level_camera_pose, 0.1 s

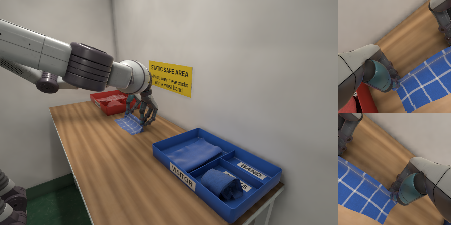R -141 434 969, -32 90 -28, 68 43 59, 0, tips 20 47 153, 31 61 154, 5 59 154. L -255 433 1131, -36 90 -23, -77 -43 -48, 0, tips 21 -46 154, 30 -62 155, 5 -58 153. Base. Camera 477, 0 36 93, 100 -1 0
R465608492468590472568543559000t500500500i500500500m500500500 L436608533464590477423457452000t500500500i500500500m500500500 B500500500

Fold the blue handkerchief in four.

Rt505533486i497479490m501491495 Lt504465484i498522490m502507496
